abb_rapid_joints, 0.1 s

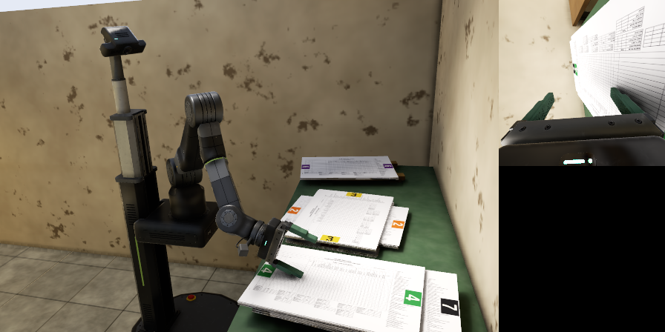R joints 49 54 86 -62 -44 -52, 613 -469 966, 93 -13 -34, -33 5 -94, 109. Torso joints 433. Base. Camera 777 -1440 1562, -28 90 -33, 96 28 -6
MoveAbsJ [48.8,53.5,85.8,-62.5,-44.0,-52.2], vmax, fine, tool0;
g_MoveTo 109.0;
Set_torso [433.4];
Set_base [0.0,0.0,0.0];

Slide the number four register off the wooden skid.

MoveAbsJ [51.8,51.0,91.6,-63.2,-47.0,-54.9], vmax, fine, tool0;
g_MoveTo 110.0;
Set_base [-0.1,0.0,0.0];
